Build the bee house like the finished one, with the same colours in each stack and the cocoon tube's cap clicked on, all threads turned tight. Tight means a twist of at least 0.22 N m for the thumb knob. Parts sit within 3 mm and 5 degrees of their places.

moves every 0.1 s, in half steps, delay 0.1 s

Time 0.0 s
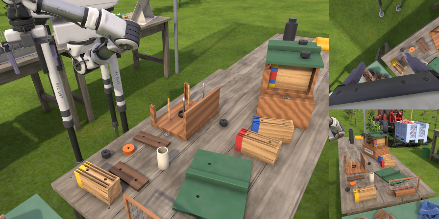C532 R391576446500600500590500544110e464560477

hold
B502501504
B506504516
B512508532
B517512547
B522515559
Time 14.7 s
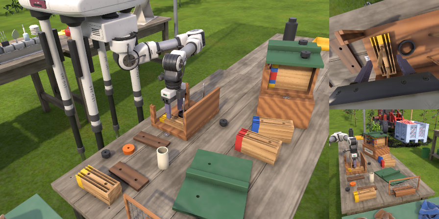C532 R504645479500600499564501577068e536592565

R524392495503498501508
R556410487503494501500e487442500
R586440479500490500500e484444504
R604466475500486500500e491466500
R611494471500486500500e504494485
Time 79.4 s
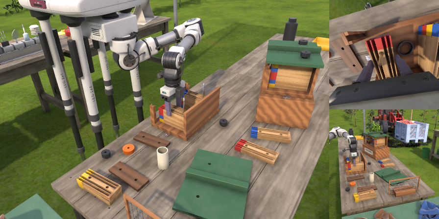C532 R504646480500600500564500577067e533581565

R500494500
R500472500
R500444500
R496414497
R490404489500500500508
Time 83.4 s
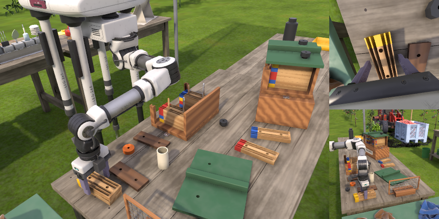C532 R437660394500600499555501584071e498590461

hold
hold
R501496502
R502476504
R508452512
R530444537
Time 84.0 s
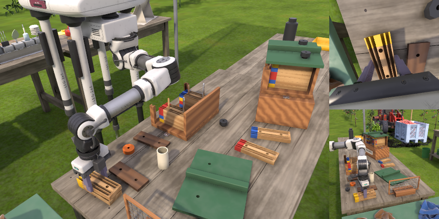C532 R437658394500600500555500584055e498589461

R552450563500502500500
R566458578
R567460585500502500500
R567462585502502499500
R569464584502502499500
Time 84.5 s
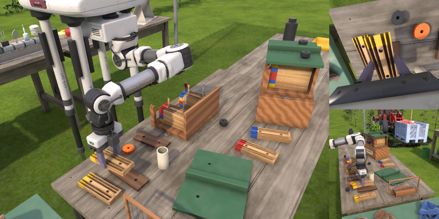C532 R449646409500600499556501583055e512581475

R569464584502502499500
R569464584
R567462585503504501500
R567462585
R567462585
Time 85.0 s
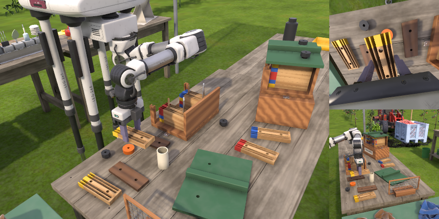C532 R466636431500600499557501582055e527575498

R569464584500502500500
R569464584
R568464582502502499500
R566462583502502499500
R566462583
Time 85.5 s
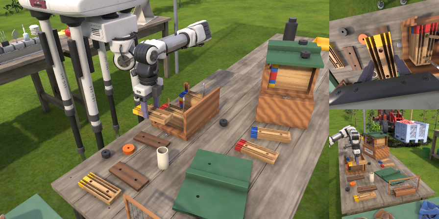C532 R482628450499600499559501581055e535574527

R569464584500502500500
R571470583502504499500
R575482583e489524611
R577494582e475508620
R576498585500502500500e462500620
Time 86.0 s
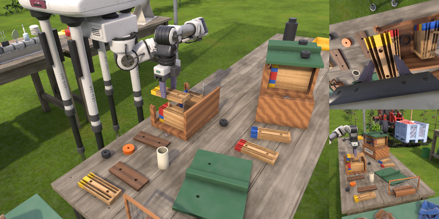C532 R501619473500600499561500579055e535578555

R575496586e451490616
R571496587500502500500e444492607
R569496588502502499500e444500598
R565496588502504499500e438492590
R560496584e442496576
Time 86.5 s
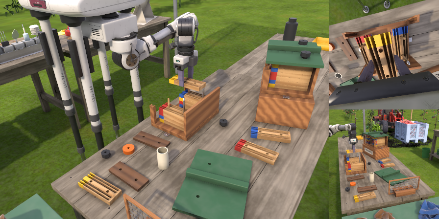C532 R520619495500600499562501578055e523578584

R541506560e461506551
R523518533
R510516511
hold
hold
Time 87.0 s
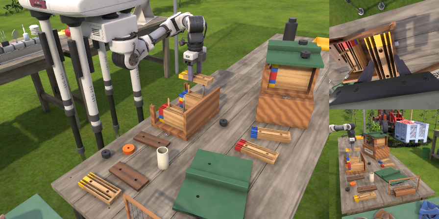C532 R529620508500600500563500577055e514580596

hold
hold
R500504500504500498500
R500510500505502497500
R500518500
R500526500501500497500
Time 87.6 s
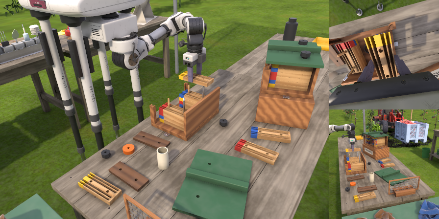C532 R529622508501600502564498577055e515579595

R500536500
R500546500
R500558500
R500564500
R500558500
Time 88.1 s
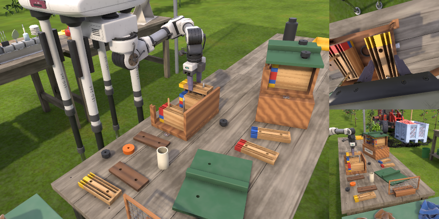C532 R529634508502600502564497577055e516584596

R500544500
R500524500
hold
hold
R500502500500500500513
hold
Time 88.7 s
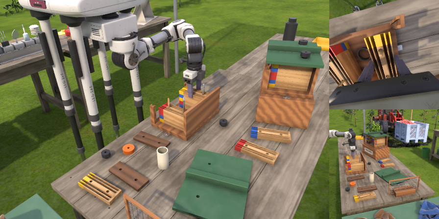C532 R529641508502600502563497577055e516588597

hold
hold
R500494500
R500470500
R504442498
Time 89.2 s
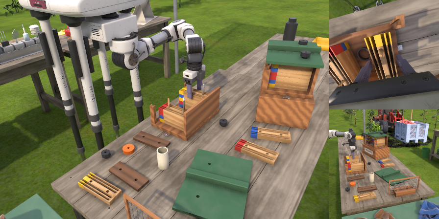C532 R529641508502600502563497577068e516588597

R516420487500498500500
R534416474500494500508
R560442454500490500500
R583478438499486503500e544476431
R594502428499486503500
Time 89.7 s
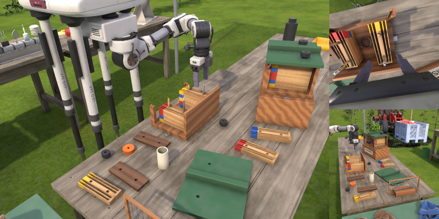C532 R538624502502600502560497580076e520580590

R595512427498484501500
R593530431499486498500
R590546434499486498500
R587556436499486498500
R586556434497486499500
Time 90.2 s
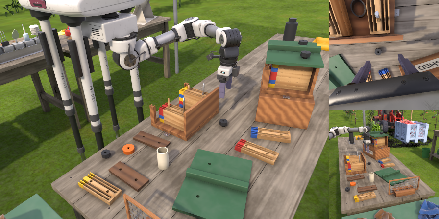C532 R559629486500600502550498587076e531580570

R586558434497486499500
R587558434497486499500
R586558434499486498500
R587558436499486498500
R587558436499486498500
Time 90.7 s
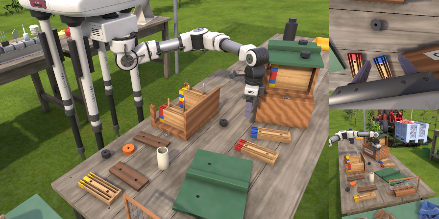C532 R581643469499600501539500592076e539589549

R581556439497486499500
R565546451499490498500
R546532468499492498500
R525516483
hold
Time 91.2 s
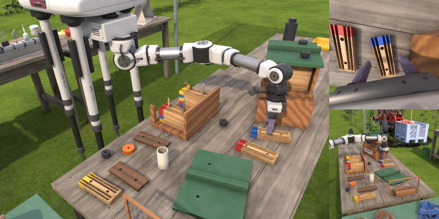C532 R599655456499600500529501596076e539596524

hold
hold
R502522499500504500500
R502540499500508500500
R501550497
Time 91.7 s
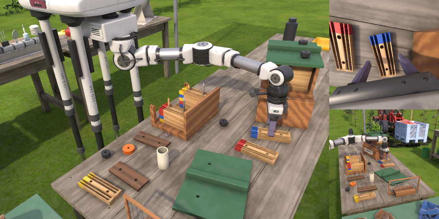C532 R600658455500600500530500595076e539597523

R500540500
R500524500
hold
R500500500499502498500
R500500500500502500468
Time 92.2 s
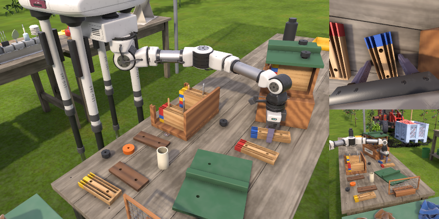C532 R600665455500600500532500595076e539601522

R500500500500500500500
hold
hold
hold
hold
R500494500
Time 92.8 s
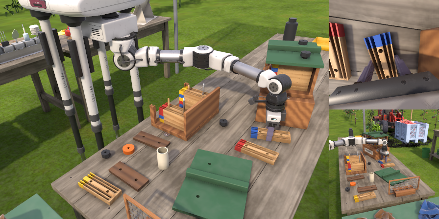C532 R600665455500600500532500595055e539601523

R496472502
R488448504500502500500
R461434511500504500500
R429432518500508500500
R412434524500510500500
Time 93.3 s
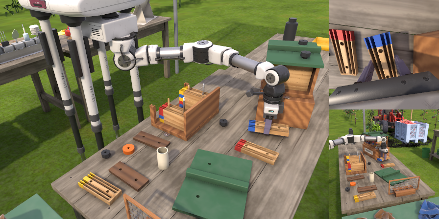C532 R596656456500600500533500594055e540597527

R405436525501510502500
R403440524501510502500
R403440524501510502500
R405438525501510502500
R405440525501510502500
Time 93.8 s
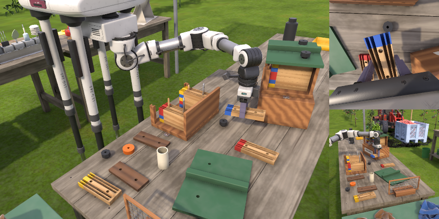C532 R571639463501600500542500591055e539587546

R403442524501512502500
R401446525501512502500
R399452526501512502500
R395460528501510502500
R393468527501512502500
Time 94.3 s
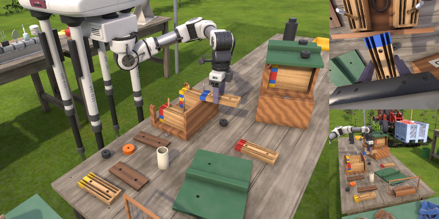C532 R546625469501600500551500586055e535578557

R390472526501512502500
R388476527501512502500
R389482529498512501500
R391486528498512501500
R398488524501512502500
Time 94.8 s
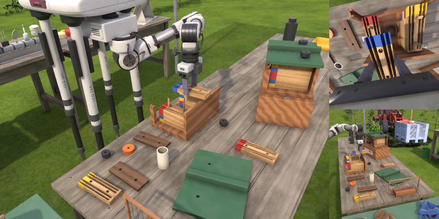C532 R518619476501600499560500580055e531573564

R426502517501508502500
R458516510
hold
R496506500
hold
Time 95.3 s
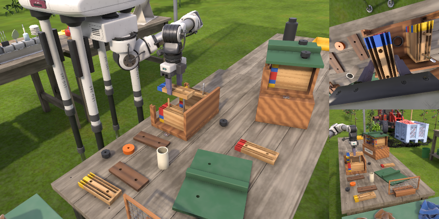C532 R505620479500600500563500577055e531573566

hold
R500506500500502500500
R499514498e500500500
R499522498
R500526500
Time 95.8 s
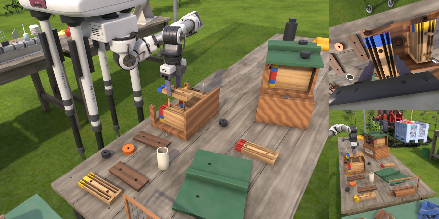C532 R505622479500600500564500577055e531573565

R500536500
R500546500
R500558500
R500564500
R500558500
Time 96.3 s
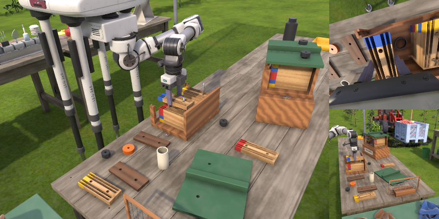C532 R505634479500600500564500577055e532577565

R500544500
R500522500
R500508500
R500500500
hold
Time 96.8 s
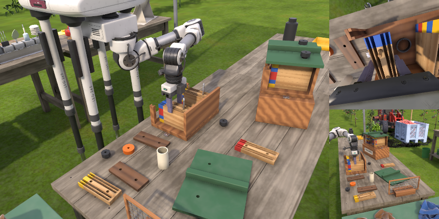C532 R505642479500600500564500577055e533581565

R500500500500500500513
hold
hold
hold
hold
R500482500
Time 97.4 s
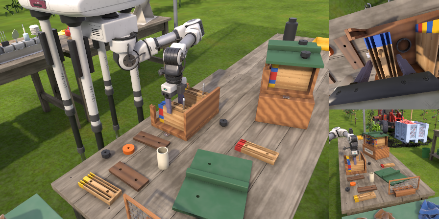C532 R505642479500600500564500577068e533581565

R500454500
R510426493
R525412483500500500508
R553430467
R578464450e506486463
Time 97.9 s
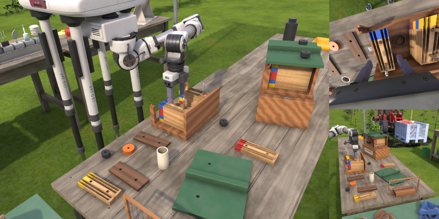C532 R508627477500600499564500577068e532576564

R596494438500498500500
R601506433
R598520437500498500500
R593538440
R591552441499498498500
